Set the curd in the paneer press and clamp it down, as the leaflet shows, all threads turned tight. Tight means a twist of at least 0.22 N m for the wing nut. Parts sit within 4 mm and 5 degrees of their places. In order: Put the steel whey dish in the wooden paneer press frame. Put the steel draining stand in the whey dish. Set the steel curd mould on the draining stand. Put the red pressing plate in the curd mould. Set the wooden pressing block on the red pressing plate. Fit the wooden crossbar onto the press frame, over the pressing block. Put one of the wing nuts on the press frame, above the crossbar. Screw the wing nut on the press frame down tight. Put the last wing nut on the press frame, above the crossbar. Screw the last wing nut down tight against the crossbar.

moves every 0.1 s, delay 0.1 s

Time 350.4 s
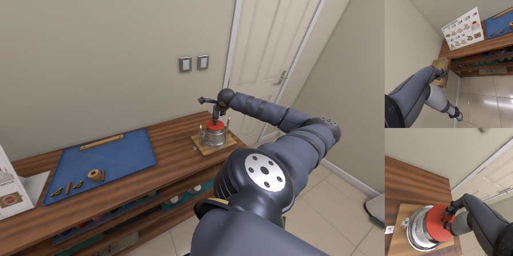C539 R534609399500600500507500600010t515533624i523557626m507558625r490543556l478542551e595566324 L385554164500600500585500448096t515512623i521394624m504394625r487393622l472396602e460539103 E441539

hold
R501501500
R501503500
R501506500
R500507500
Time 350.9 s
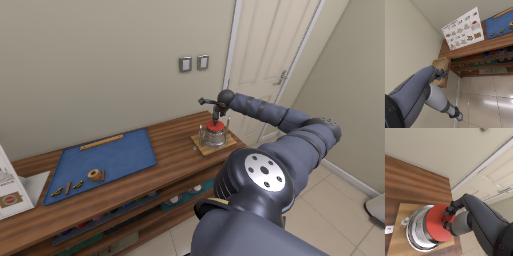C539 R534611399500600500507500600010t515533624i523557626m507558625r490543556l478542551e595566323 L385554164500600500585500448096t515512623i521394624m504394625r487393622l472396602e460539103 E441539

R500511500500500501500
R500514500
R500514500
R500513500
R499511501i499494498m499493497
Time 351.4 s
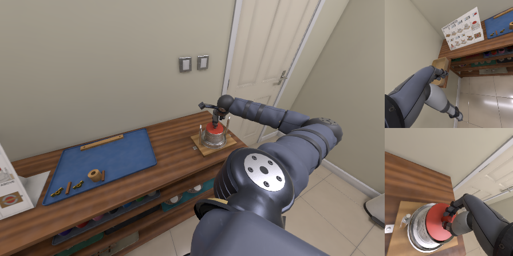C539 R534617400500600500507500600010t515531625i523556625m507557625r490543556l478542551e596566323 L385555165500600500585500448096t515512623i521394624m504394625r487393622l472396602e460539104 E441539

R499509502
R500505501
hold
hold
R500501500
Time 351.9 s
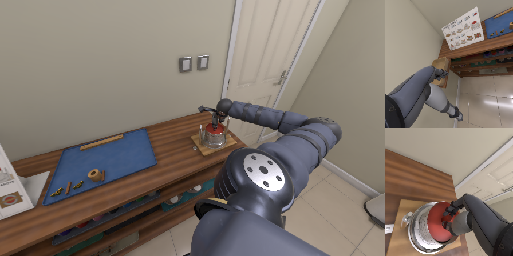C539 R534621400500600500507500600010t516533624i524557626m506557625r490543556l478542551e595566324 L385554164500600500585500448096t515512623i521394624m504394625r487393622l472396602e460539103 E441539

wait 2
Rt501513496i499494498m500494498
Rt500504499i500498499m500498499
Rt500499500i500501500m500501500
Rt500498500i500502500m500502500
Rt500497500i500503500m500503500
Rt500496500i500504500m500504500
Rt500489500i500514500m500513500r500498504l500498504
Rt500492500i500512500r500499504l500499503
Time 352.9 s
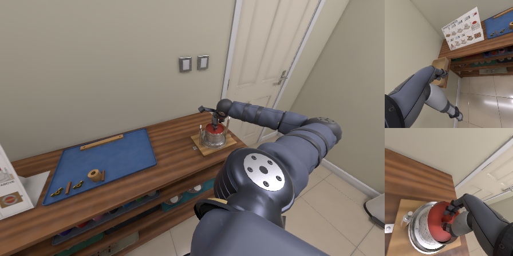C539 R534621400500600500507500600019t515528625i524562626m506562625r490543556l478542551e595566323 L385554164500600500585500448096t515512623i521394624m504394625r487393622l472396602e460539103 E441539

Rr500498507l501498506
hold
Rr500500504l500500503
Rr500500502l500500502
R500499500r500500502l500500502
R500494500e500502500
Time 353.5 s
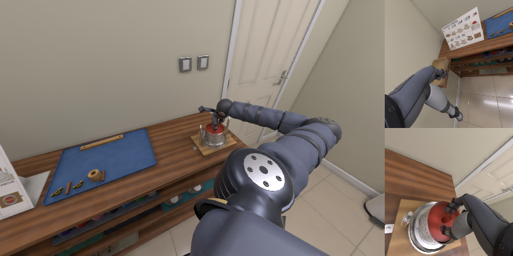C539 R534621400500600500507500600037t515521624i524572626m506573625r490541564l478540558e595566323 L385554164500600500585500448096t515512623i521394624m504394625r487393622l472396602e460539103 E441539

R500487500r500500502e499504500
R499477499
R495469498
R484466493500499499500
R471466488500497500500
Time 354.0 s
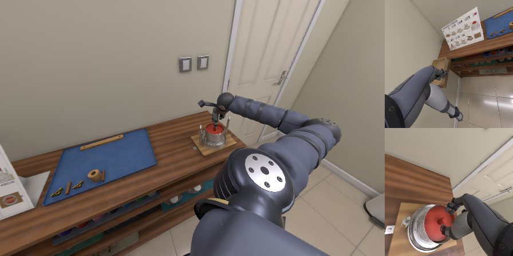C539 R533612399500600500507500600037t515521624i524572626m506573625r490541566l478540559e595566324 L385555164500600500585500448096t515512623i521394624m504394625r487393622l472396602e460539103 E441539

R461476484500497500500e487497520
R456488481500497500500e480498525
R453496479499496500500
R452499480499495500500
R452501479500495500500
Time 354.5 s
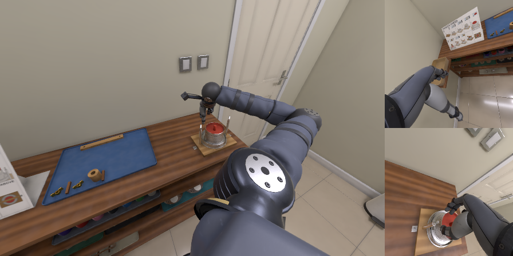C539 R513600390500600500502500600037t515521624i524572626m506573625r490541566l478540559e587563335 L385554164500600500585500448096t515512623i521394624m504394625r487393622l472396602e460539103 E441539

R452502479500495500500
R452504479500495500500
R452506480499495500500
R453508480499495500500
R453509480500495500500
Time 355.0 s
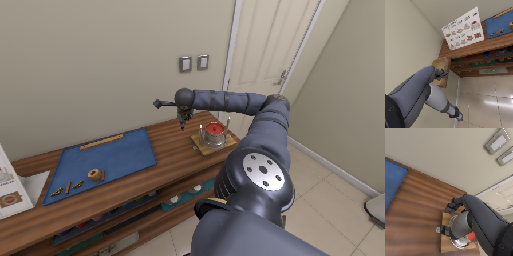C539 R486602379500600500492500600037t515521624i524572626m506573625r490541566l478540559e569559350 L385554164500600500585500448096t515512623i521394624m504394625r487393622l472396602e460539103 E441539

R453511480500494501500
R454512480500494501500e455495515
R454512479500494500500e454495514
R453511479500494500500e452497511
R454513480500495500500e450498507
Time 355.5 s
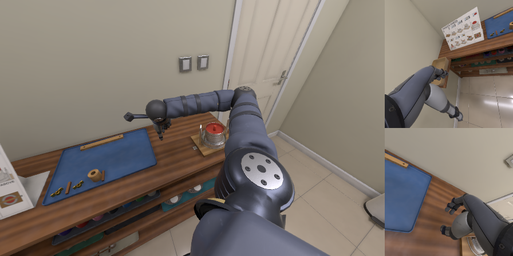C539 R460608368500600500481500598037t515521624i524572626m506573625r490541566l478540559e544556360 L385554164500600500585500448096t515512623i521394624m504394625r487393622l472396602e460539103 E441539

R454513480500495500500
R454511480500494501500
R454511480500494501500
R454512480500495500500
R454513480500495500500
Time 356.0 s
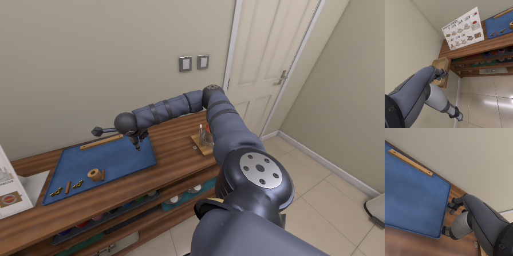C539 R435614357500600500471500596037t515521624i524572626m506573625r490541566l478540559e517556362 L385554164500600500585500448096t515512623i521394624m504394625r487393622l472396602e460539103 E441539

R454512480500495501500e455504489
R454512480500495501500e457504486
R454512480500495500500e457507483
R455513480500496500500e457507480
R455512480500496501500
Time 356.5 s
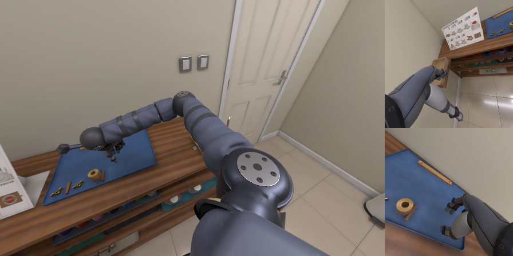C539 R409621346501600500462500593037t515521624i524572626m506573625r490541566l478540559e491560355 L385554164500600500585500448096t515512623i521394624m504394625r487393622l472396602e460539103 E441539

R458510482500496501500
R464509484500497501500
R472508487500498500500
R480505491
R487503495500499501500
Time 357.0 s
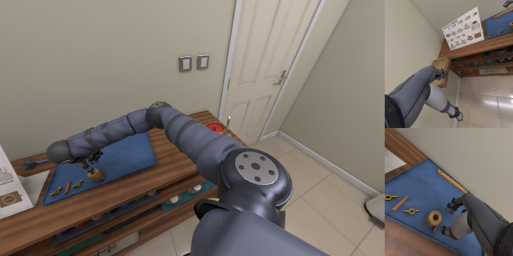C539 R388626336501600500457501590037t515521624i524572626m506573625r490541566l478540559e473564343 L385554164500600500585500448096t515512623i521394624m504394625r487393622l472396602e460539104 E441539

R492502497
R496501498
R499500500
hold
hold
R500504501t500492500i500508500m500508500
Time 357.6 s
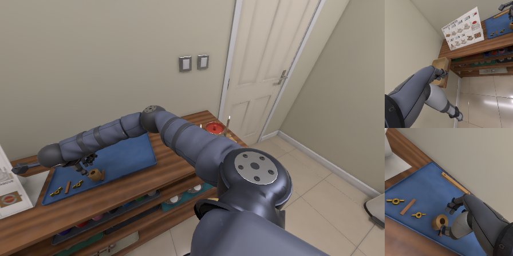C539 R383628335500600500456500590037t515521624i524572626m506573625r490541566l478540559e469565340 L385554164500600500585500448096t515512623i521394624m504394625r487393622l472396602e460539103 E441539

R500509502t500487500i500513500m500513500
R501514501e498504498
R501517501
R501517501
R500515500
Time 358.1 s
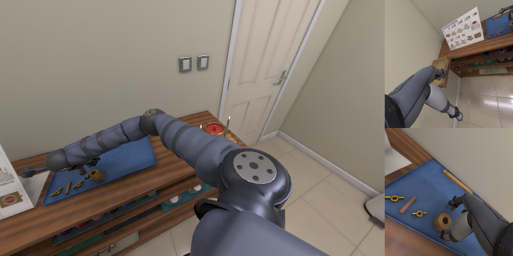C539 R384635335500600500456500590062t515508625i524585626m506585625r490541566l478540559e469567339 L385554164500600500585500448096t515512623i521394624m504394625r487393622l472396602e460539103 E441539

R499511499
R500508500
R500504500
R501502500
hold
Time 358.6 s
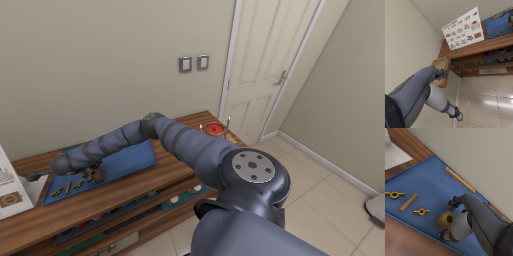C539 R383639335500600500456500590063t515508625i524585626m506586625r490541566l478540559e469571338 L385554164500600500585500448096t515512623i521394624m504394625r487393622l472396602e460539103 E441539

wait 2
Rt500506500i500496500m500495500
hold
Rt500506500i500496500m500495500
Rt500504500i500495500m500495500
Rt500504500i500495500m500495500
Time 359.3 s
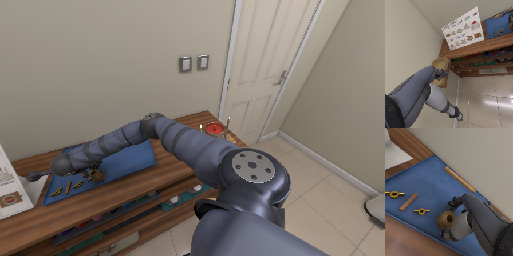C539 R383640335500600500456500590053t515513625i524582626m506581625r490541566l478540559e469571338 L385554164500600500585500448096t515512623i521394624m504394625r487393622l472396602e460539103 E441539

Ri500495500m500495500
Rt500504500i500494500m500495500
Rt500504500i500494500m500495500
Rt500504500i500494500m500495500
Rt500499500i500494500m501500500
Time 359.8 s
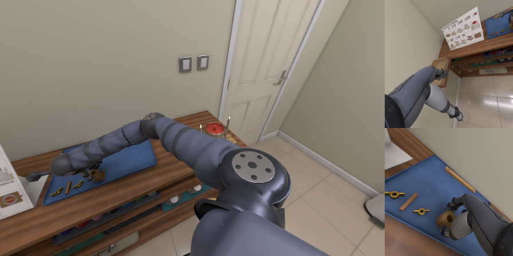C539 R383640335500600500456500590040t515518625i524573626m506574626r490541566l478540559e469571338 L385554164500600500585500448096t515512623i521394624m504394625r487393622l472396602e460539103 E441539

Ri500494500
Rt500504499i499498499m500497499
Rt500513498i499497499m500494498r500500498l501500499
Rt501514498r500500497l501500497
Rt501511499
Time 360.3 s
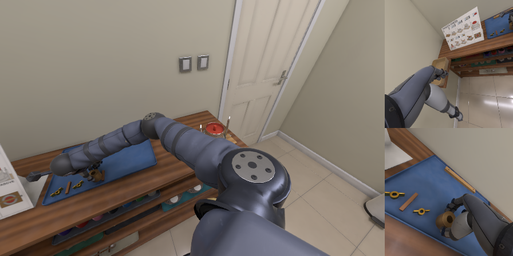C539 R383640335500600500456500590038t515518624i524569625m506572625r490541566l479540559e469571338 L385554164500600500585500448096t515512623i521394624m504394625r487393622l472396602e460539103 E441539

R500499500t501511499i499495499m500494499r500500497
R500496500t500513497i499494498m499493498r500500497l500500498
R500491500t500513497i499493498l500500498
R502485501r500500497l500501498
R506480503t501514498m500493498l500501498
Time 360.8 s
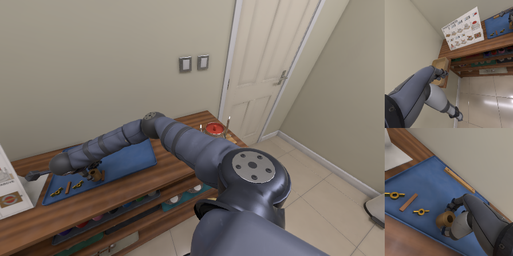C539 R383638335500600500456500590036t515519624i523569625m506572625r490540561l479540555e469570338 L385554164500600500585500448096t515512623i521394624m504394625r487393622l472396602e460539103 E441539

R514476506500501500500r500501497l500501498e512484513
R524475511500502500500l500501498
R532475515500503500500t500515497m500492498r500501498l500501498
R540477518500503500500t500517496i499492498r499501498
R544478519500504500500t500518496m500491497
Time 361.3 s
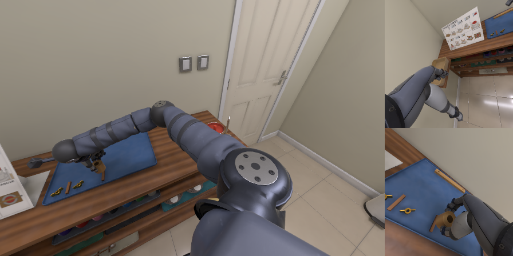C539 R393625340500600500459500591036t516519625i523569625m506572625r490541558l478541552e478563347 L385554164500600500585500448096t515512623i521394624m504394625r487393622l472396602e460539103 E441539

R546479520500504500500r500501499e540486522
R546480520500504499500r500501499e543486519
R546480520500505499500e543489516
R546480520500505499500e544491513
R545479520500505500500e544492510
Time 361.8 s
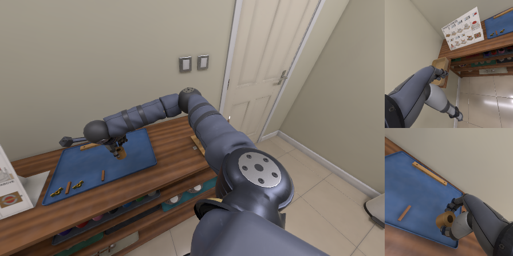C539 R418614350500600500466499594036t515520624i523569625m506572625r490543556l478542551e501556358 L385554164500600500585500448096t515512623i521394624m504394625r487393622l472396602e460539103 E441539

R546480520499505499500e547494508
R546480520499505499500e548493505
R546480520500506500500
R546480520500506500500
R545480520500505499500
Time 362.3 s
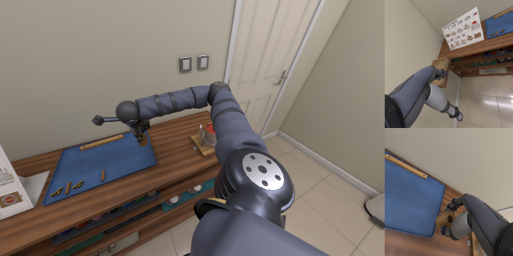C539 R443603361499600500476500597036t515520624i523569625m506572625r490543556l478542551e527553362 L385554164500600500585500448096t515512623i521394624m504394625r487393622l472396602e460539103 E441539

R545480520500505499500
R546480520500506499500
R546480520500506500500
R546482520500506500500
R547485521500506499500
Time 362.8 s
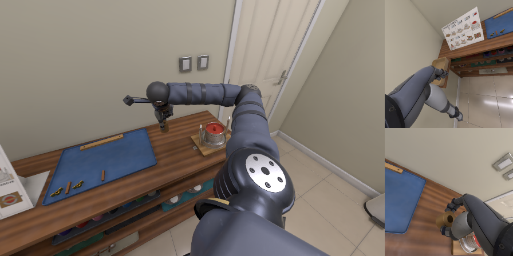C539 R469592372499600500486500599036t515520624i523569625m506572625r490543556l478542551e553554358 L385554164500600500585500448096t515512623i521394624m504394625r487393622l472396602e460539103 E441539

R548489521500505499500
R548495521501505500500
R548501521501505500500
R549506521500505499500e532516475
R548510521500505499500
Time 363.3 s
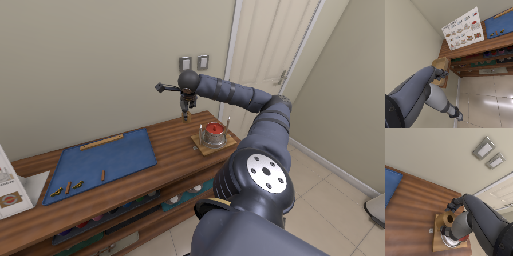C539 R498588385500600500497500600036t515520624i523569625m506572625r490543556l478542551e578562344 L385554164500600500585500448096t515512623i521394624m504394625r487393622l472396602e460539103 E441539

R547514521500504500500
R546515520500504500500
R544514519501504500500
R539513517501503500500
R533514514500503499500e511508484
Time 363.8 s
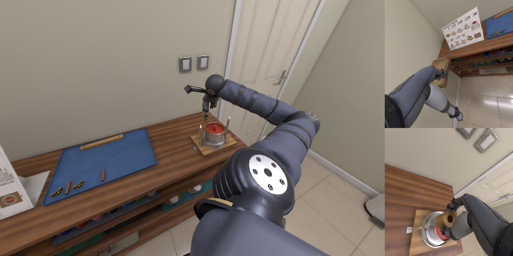C539 R521595395500600500504500600036t515520624i523569625m506572625r490543556l478542551e589566332 L385554164500600500585500448096t515512623i521394624m504394625r487393622l472396602e460539103 E441539

R525515511
R516516507500501500500
R509514504
R503510501
R500506500
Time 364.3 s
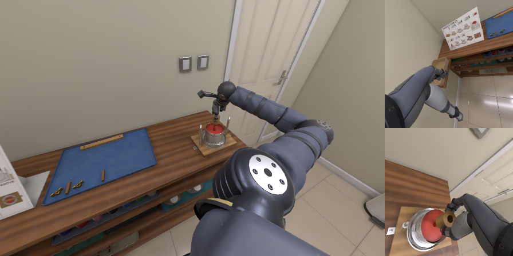C539 R533603400500600500507500600036t515520624i523569625m506572625r490543556l478542551e594569325 L385554164500600500585500448096t515512623i521394624m504394625r487393622l472396602e460539103 E441539

R500503500
R500502500
hold
hold
hold
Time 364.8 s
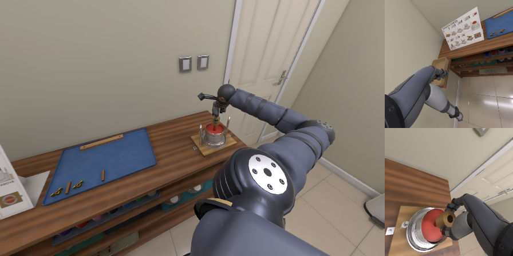C539 R533605400500600500507500600036t515520624i523569625m506572625r490543556l478542551e594569325 L385554164500600500585500448096t515512623i521394624m504394625r487393622l472396602e460539103 E441539

hold
R500502499
R500504499
R500505499
R500507499
R500512500
R500516500
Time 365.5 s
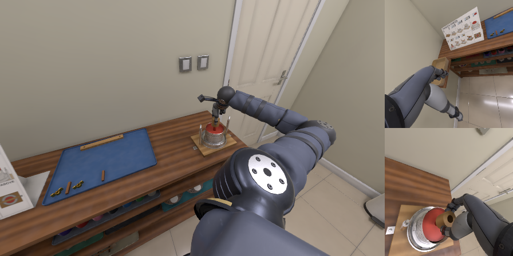C539 R533608400500600500507500600036t515520624i523569625m506572625r490543556l478542551e594569324 L385554164500600500585500448096t515512623i521394624m504394625r487393622l472396602e460539103 E441539

R500516500
R500513500
R500510500
R500508500e500505499
R500505500e500505499
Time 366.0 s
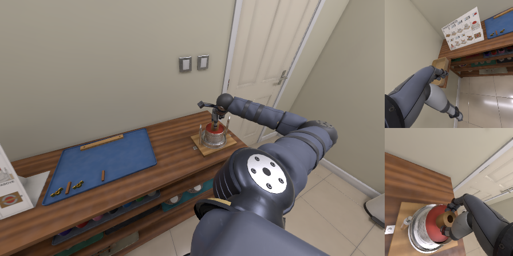C539 R533615400500600500507500600036t515520624i523569625m506572625r490543556l478542551e595569324 L385554164500600500585500448096t515512623i521394624m504394625r487393622l472396602e460539103 E441539

R500502500e501501499
hold
R500500500
hold
hold
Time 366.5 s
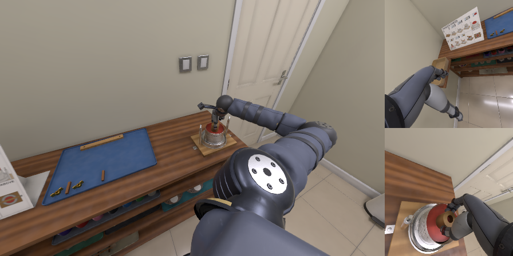C539 R533617400500600500507500600036t515520624i523569625m506572625r490543556l478542551e595570324 L385554164500600500585500448096t515512623i521394624m504394625r487393622l472396602e460539103 E441539

Rt500513498i500494499m500493498
Rt500504500i500498500m500497500
Rt500499500i500501500m500501500
Rt500498500i499502500m500502500
Rt500497500i500504500m500503500
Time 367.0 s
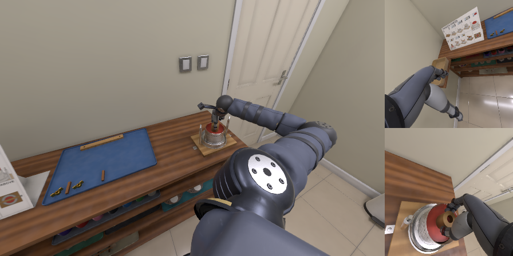C539 R533617400500600500507500600038t515518625i524570625m506572626r490543556l478542551e595570324 L385554164500600500585500448096t515512623i521394624m504394625r487393622l472396602e460539103 E441539

Rt500496500i500504500m500504500
Rt500493500i500510500m500508500r500500503l501498502
Rt500495500i500509500r500499504l500498505
Rr500498507l500499504
Rr500499504l500499503
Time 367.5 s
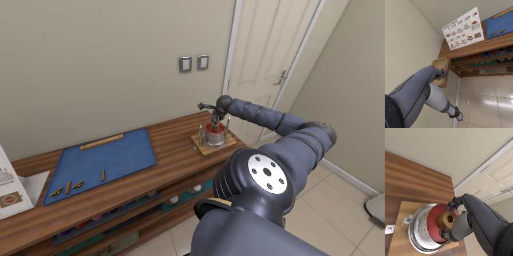C539 R533617400500600500507500600054t515512625i524580625m506581626r490542558l479540553e595570324 L385554164500600500585500448096t515512623i521394624m504394625r487393622l472396602e460539103 E441539

R500499500r500501503l500500502
R500496500r500500502
R500491499r500500502l501500502
R498484498t500501500l501500502
R495477496r500500502
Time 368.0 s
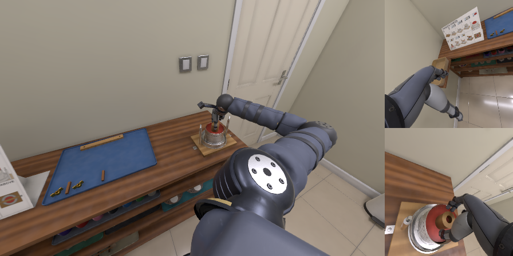C539 R533615400500600500507500600056t515511625i524582625m506582625r490541564l478540557e595570323 L385554164500600500585500448096t515512623i521394624m504394625r487393622l472396602e460539103 E441539

R486474491r500499501l500500502
R477475485r500499501
R472478481e491497514
R471481479e488499516
R474484482
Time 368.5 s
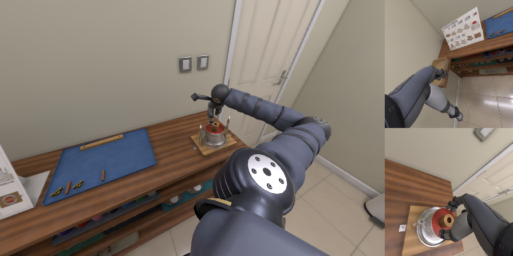C539 R524602394500600500507500600056t515511625i524582625m506582625r490540566l478539560e592568328 L385554164500600500585500448096t515512623i521394624m504394625r487393622l472396602e460539103 E441539

R479488486500500500500
R486492490
R492495494
R496497497
hold
